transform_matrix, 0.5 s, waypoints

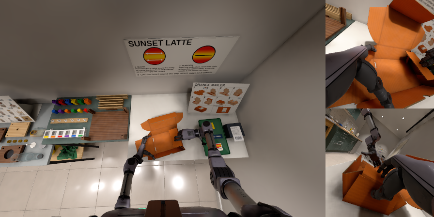R 310 -127 74, -6 56 -83, -9 82 56, 51, tips 15 11 124, 24 82 125, 5 73 124, -11 40 66, -27 38 60. L 254 74 54, 12 -81 -58, -95 -26 15, 96, tips 16 38 107, 29 -131 105, 5 -138 102, -19 -133 102, -45 -125 81. Base. Camera 216 -1 976, 36 -1 -93, -2 -100 0
right matrix: -0.993 -0.095 -0.064 0.310 -0.115 0.820 0.561 -0.127 -0.001 0.565 -0.825 0.074; gripper: 0.051; thumb: 0.015 0.011 0.124; index: 0.024 0.082 0.125; middle: 0.005 0.073 0.124; ring: -0.011 0.040 0.066; little: -0.027 0.038 0.060
left matrix: 0.272 -0.954 0.124 0.254 -0.532 -0.256 -0.807 0.074 0.802 0.154 -0.577 0.054; gripper: 0.096; thumb: 0.016 0.038 0.107; index: 0.029 -0.131 0.105; middle: 0.005 -0.138 0.102; ring: -0.019 -0.133 0.102; little: -0.045 -0.125 0.081
base: 0.000 0.000 0.000

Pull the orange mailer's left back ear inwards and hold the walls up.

right matrix: -0.993 -0.094 -0.064 0.310 -0.114 0.822 0.557 -0.127 0.000 0.561 -0.828 0.074; gripper: 0.056; thumb: 0.015 0.011 0.125; middle: 0.005 0.083 0.126
left matrix: 0.194 -0.965 0.176 0.252 -0.547 -0.256 -0.797 0.073 0.814 0.058 -0.578 0.040; thumb: 0.015 0.038 0.106; index: 0.029 -0.132 0.105; middle: 0.005 -0.128 0.108
